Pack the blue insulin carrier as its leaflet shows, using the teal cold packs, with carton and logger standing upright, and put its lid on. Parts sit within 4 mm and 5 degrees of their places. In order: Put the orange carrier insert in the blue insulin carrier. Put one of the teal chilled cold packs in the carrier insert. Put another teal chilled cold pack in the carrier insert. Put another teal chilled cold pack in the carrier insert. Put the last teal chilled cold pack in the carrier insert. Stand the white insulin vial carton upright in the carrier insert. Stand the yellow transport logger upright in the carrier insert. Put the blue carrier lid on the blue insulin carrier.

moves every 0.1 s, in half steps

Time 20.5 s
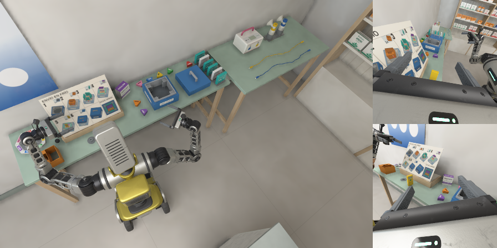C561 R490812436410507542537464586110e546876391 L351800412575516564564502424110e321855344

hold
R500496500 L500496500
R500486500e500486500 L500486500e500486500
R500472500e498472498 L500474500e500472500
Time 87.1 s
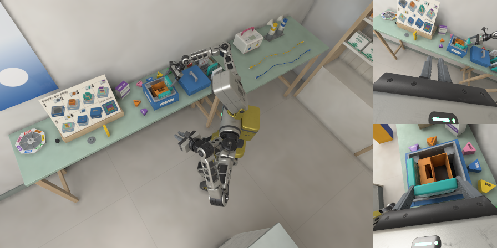C561 R494844528442574467451500587099e594779554 L511768378441553561572500569016e566793303

R500544500
R500540500
R500530500
R500518500
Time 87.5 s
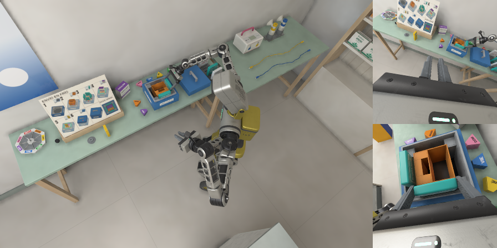C561 R494852528442574467451500587099e591781554 L511768378441553561572500569016e566793303

R500506500
hold
Re498494498
hold
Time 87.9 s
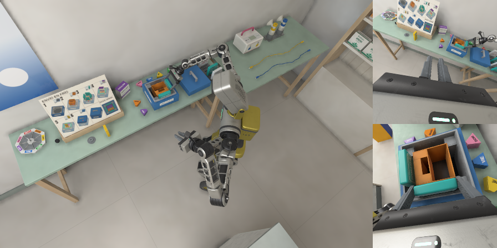C561 R494852528442574467451500587099e591781554 L511768378441553561572500569016e566793303

hold
R502500500500500500510
R500500500500500500508
hold
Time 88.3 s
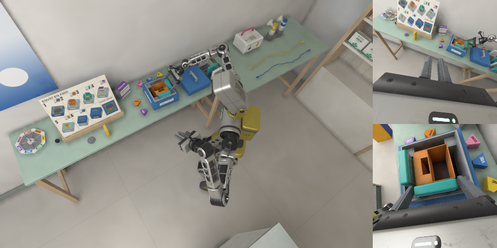C561 R493852528442574467451500587107e591781554 L511768378441553561572500569016e566792303

hold
R502498502 L501500504500500500530
R502480500 L504506522500502500500
R502456500 L506512544498506498500
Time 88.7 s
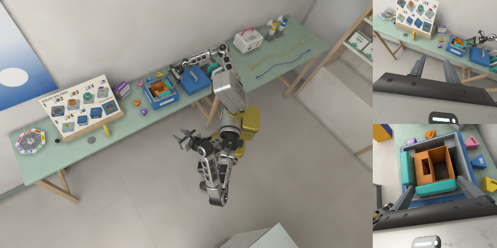C561 R494850528442574467451500587107e591780554 L511768380441553561572500569046e565793303

R511438502 L509520572495512497500
R523428506 L513526591493520495500
R550430515 L515530601493522493500
R575438521 L517528603493522493500
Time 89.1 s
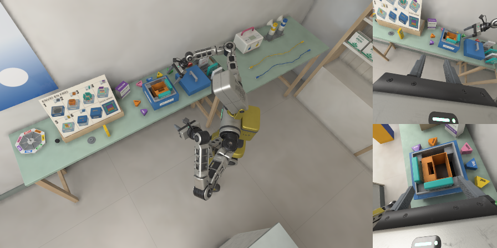C561 R502834531442574468451500587107e602778555 L514775401453559566582500557046e546793312

R587448520 L519528600493522495500
R586456517500498500500 L515526593493520495500
R578466514e552650496 L511522579493516495500
R566472516 L508518564495512497500e460488548
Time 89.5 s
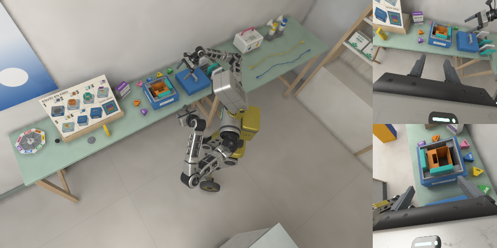C561 R519824534441574467451499587107e619804557 L517780421465564568589500546046e530791326

R550482515 L506512542498508500500
R530488509 L504506524
R515496503500500498500 L502504510
L501502504
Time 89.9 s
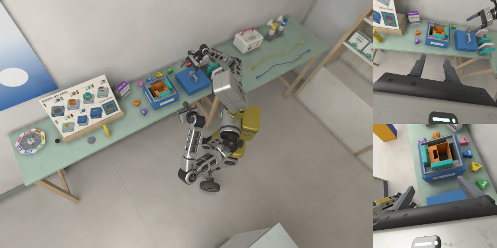C561 R525822536442574467451500587107e622813555 L518781425466564569590501543046e527789331

hold
hold
hold
B500500496
B501500489
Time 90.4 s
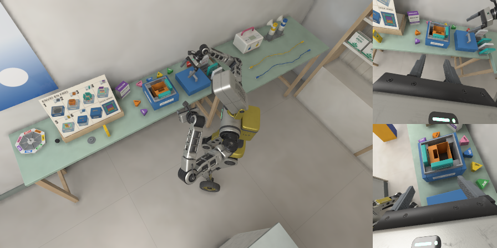C561 R525822536442574467451500587107e622813555 L518781425466564569590501543046e526790331

B501500480
R500500502 B502500470
B503500461
L500500502 B504500453
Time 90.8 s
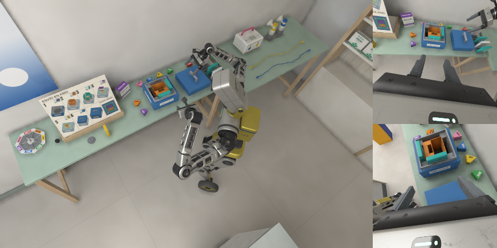C561 R535822543439574472459500591107e633813553 L517781434473564572594501535046e517790339

R500500502 B504500446
B505500440
R502500500500502500500 B505499434
B506499429
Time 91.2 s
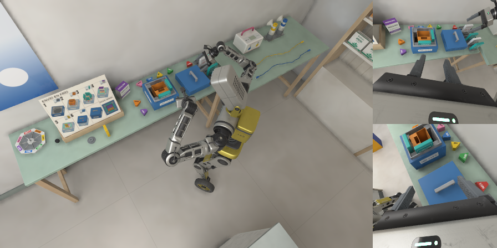C561 R555822556435574484476500597107e653814548 L518781451486564575598500518046e501789358

B506500425
B506500422
R500500500 L500500500 B506500420
B506499419
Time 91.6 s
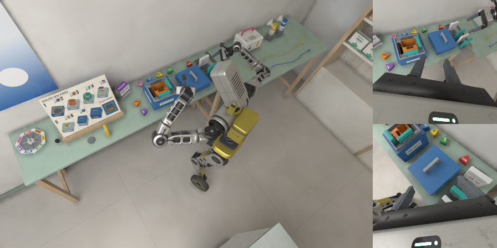C561 R581822565433574498497500600107e678814535 L523781470502564577600500497046e485789386

B506499420
B506499422
B506500425
B505500428
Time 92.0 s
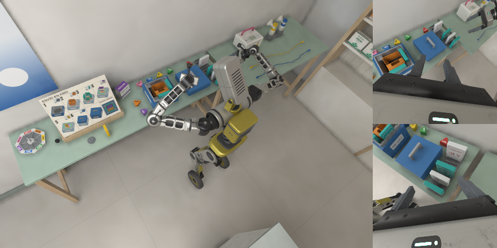C561 R616822569435574516524500597107e699814516 L535781493522564573596501470046e477789418

B505500433
B505500438
B505500445
B504500452
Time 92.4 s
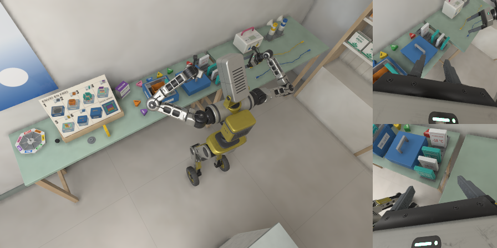C561 R641822565439574528542500591107e713814498 L547781507536564568588501453046e475789444

B503500460
R498500500 B502500469
L498500498 B501499478
B501500487
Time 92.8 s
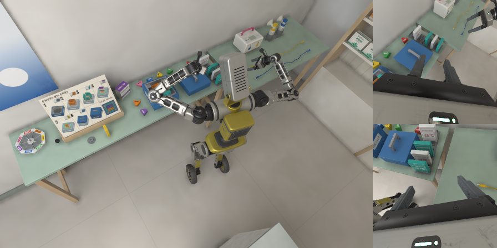C561 R654822562442574534551500586107e718814487 L554781513543564564583501444046e477789457

R498500500500498500500
hold
hold
hold
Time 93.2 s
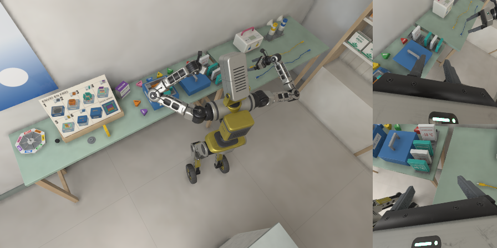C561 R654822562442574534551500586107e719813487 L555781513543564564582501443046e477790458

hold
hold
L512516512
L527536527500502500500
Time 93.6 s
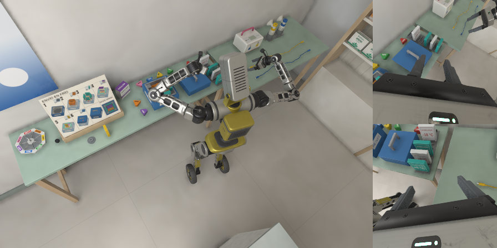C561 R654822561442574534551500586107e719813487 L556784515543564563582501443046e477790459

L541556543498506502500
L551568554496510503500
L555574557494512503500
L557576557494512503500
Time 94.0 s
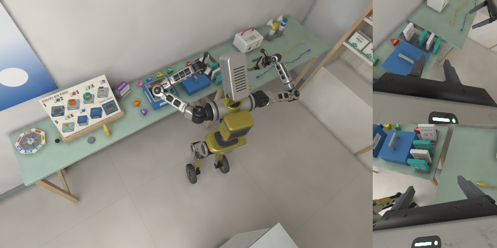C561 R654822562442574534551500586107e719813487 L568799526546567558578500437046e483796469

L558576558496512503500
L556576559496514503500
L556576559496514503500
L556576559497512505500
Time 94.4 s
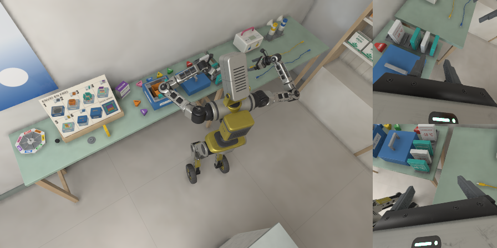C561 R654822562443574534551500586107e719813487 L580816539550570550571500430046e492804480

L558576558497512505500
L558576558496512503500
L556576559496512503500
L553574557499512504500
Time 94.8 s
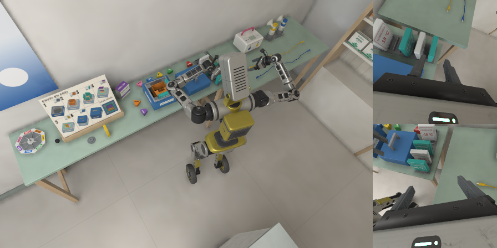C561 R654822562443574534551500586107e719813487 L591830550552573544565499424046e504811489

L548564550498510502500
L538552542498506502500
L524534528
L513518516502500500500
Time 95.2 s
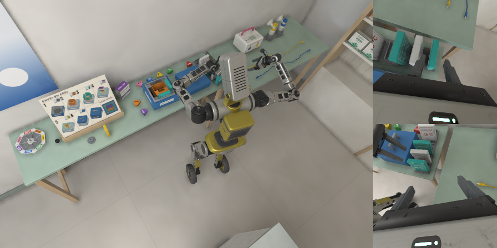C561 R654822562442574534551500586107e719813487 L600842559553575540561500421046e515815493

hold
L500502502
hold
hold
L510512508
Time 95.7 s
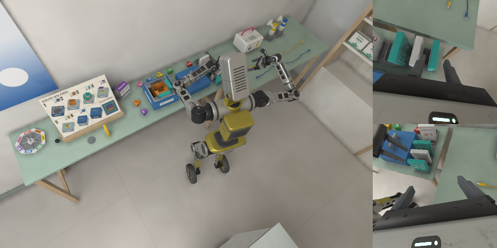C561 R654822562442574534551500586107e719813487 L600843560553574541561500421046e515816494

L519524517
L524534520
L522536518
L517530513
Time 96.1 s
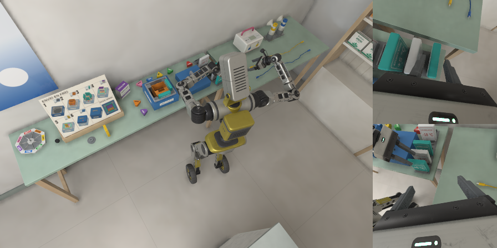C561 R654822562442574534551500586107e719813487 L605850564553574541561500421046e521819495

L512522508
hold
L500502502
hold
L500500500
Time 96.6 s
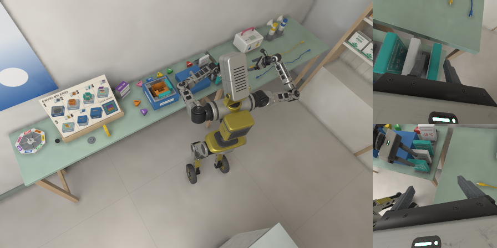C561 R654822562442574534551500586107e719813487 L606853565553574541561500421046e523820495

L500502500
L504508501
L507516505
L509516504
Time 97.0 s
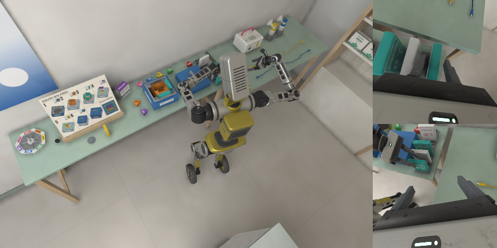C561 R654822562442574534551500586107e719813487 L607855565553574541561500421046e524820495

L507514505
L505508503
L502504502
hold
hold
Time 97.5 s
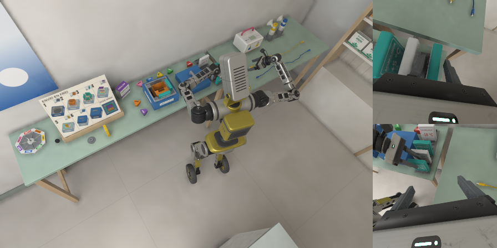C561 R654822562442574534551500586107e719813487 L608856566553574541561500421046e525821496

L498500500500500500460
L498500500500500500460
L500500500500500500472
hold
L500498500
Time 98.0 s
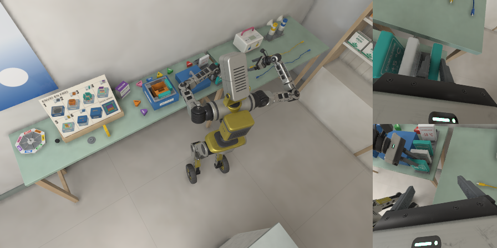C561 R654822562442574534551500586107e719813487 L608856566553574541561500421023e525821496

L500482500
L500458500
L500428500
L500406498
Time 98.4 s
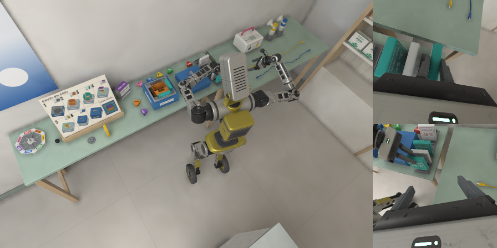C561 R654822562442574534551500586107e719813487 L608848566553574541561500421023e525817497

L498394498
L494394499
L475408495
L451430489
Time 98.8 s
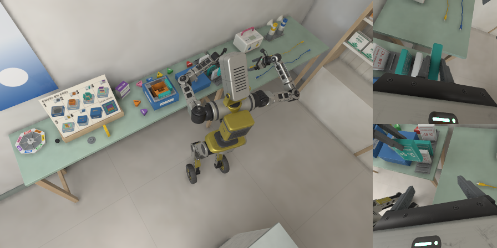C561 R654822562442574534551500586107e719813487 L607828565553574541561500421023e523806499

L422458484500502498500
L401478482500504500500
L392492479500504500500
L392498477500504500500
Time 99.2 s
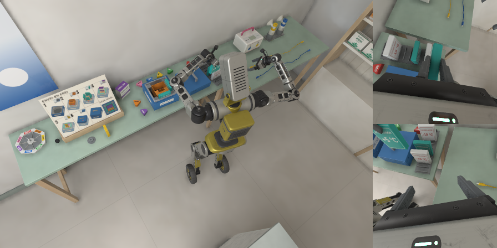C561 R654822562442574534551500586107e719813487 L586820561554574540559500420023e508805492

L390502476500504500500
L390502476500504500500
L390500478500504500500
L390502478498504500500
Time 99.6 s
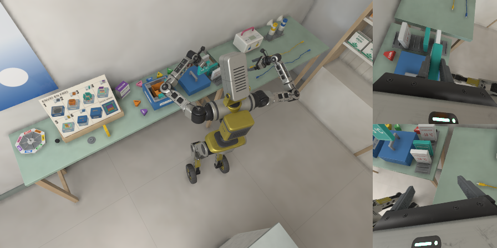C561 R654822562442574534551500586107e719813487 L562820556555574538557500418023e493808481

L390500478498504500500
L390500478500504500500
L390500478
L392500477500504500500
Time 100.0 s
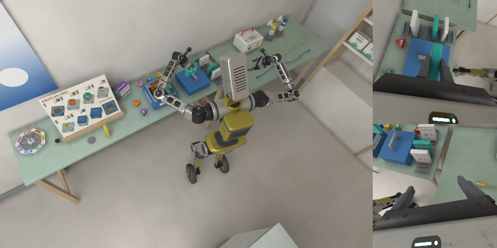C561 R654822562442574534551500586107e719813487 L537820551556574537555500416023e484809469

L392500477
L392500477500504500500
L390500478
L390500478500504500500
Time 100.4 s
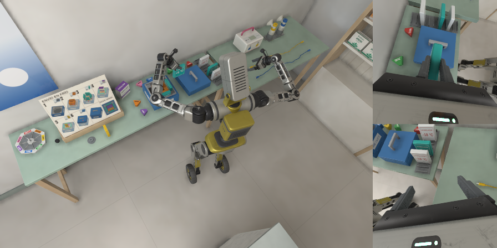C561 R654822562442574534551500586107e719813487 L513820546557574535552500415023e478808461

L392500477
L392498477500504502500
L392500477
L394504479500502500500
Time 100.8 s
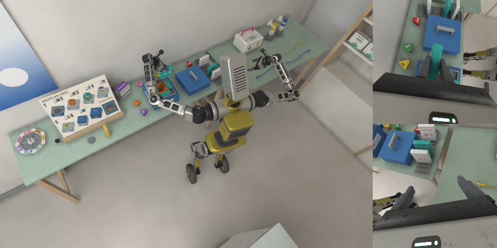C561 R654822562442574534551500586107e719813487 L489820541558574534550500413023e477805458

L407510481
L428516485
L458518492
L481516497
